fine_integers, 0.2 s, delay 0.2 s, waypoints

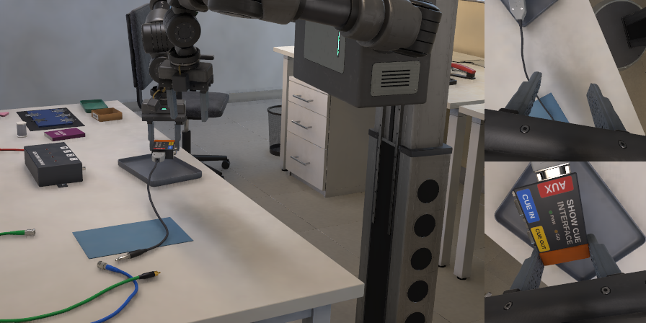R 451 -267 72, -1 -2 -100, 95 -31 0, 55. L 453 -13 220, -13 -20 -97, -82 57 -1, 62. Base. Camera 872 1525 621, -32 -90 -31, -94 33 2
45062,-26685,7227,25276,18441,-319,5467,45280,-1283,21986,13603,-25875,1777,6196,0,0,0

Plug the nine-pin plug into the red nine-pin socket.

46178,-29289,5407,24614,19309,-313,4483,45254,-1301,21953,13584,-25861,1788,6196,-20,0,0
